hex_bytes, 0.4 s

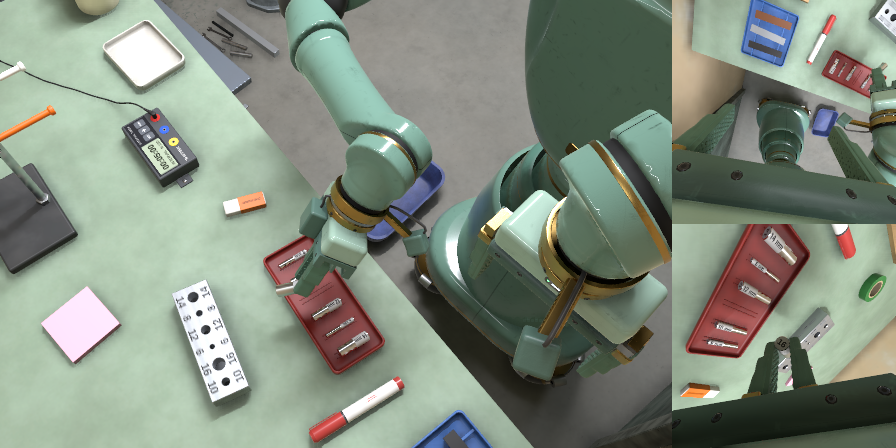R -38 744 288, -46 81 -36, -2 -41 -91, 15. L 170 515 170, 0 100 0, -69 0 72, 110. Camera 837, 0 90 44, 100 0 0

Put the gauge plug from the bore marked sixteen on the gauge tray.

8CC73780481170F47BFF4800800800800800800000
